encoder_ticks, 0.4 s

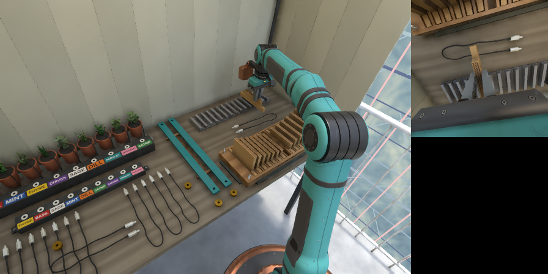R joints 16 14 86 0 79 -29, 774 -197 125, 1 0 -100, -23 97 0, 13. Base. Camera -26 397 805, 66 -27 -70, -36 -93 3
2224,2211,3029,2050,2948,1721,13,0,0,2048

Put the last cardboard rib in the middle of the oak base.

2253,2090,3169,2049,2932,1692,11,0,0,2048
